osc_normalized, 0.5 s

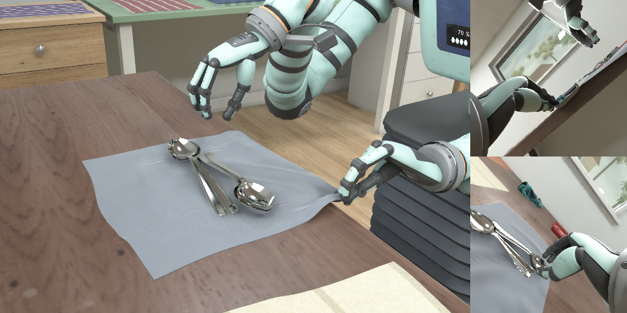R 566 -76 69, 25 1 -97, 97 -2 25, 19, tips 13 24 105, 17 55 105, 3 55 105. L 481 102 8, 85 -5 -52, -53 0 -85, 0, tips 7 -42 103, 20 -41 105, 3 -54 104. Base. Camera 819 452 290, -42 -79 -44, -88 47 1

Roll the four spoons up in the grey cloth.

[0.227, 0.164, -0.065, -0.003, 0.311, -0.047, 0.54, 0.000, 0.000, 0.000, 0.000, 0.000, 0.000, 0.000, 0.000, 0.000, 0.000, 0.002, 0.000, 0.000, 0.000, 0.000, 1.00, 0.000, 0.000, 0.000, 0.000, 0.000, 0.000, 0.000, 0.000, 0.000, 0.000, 0.000, 0.000]
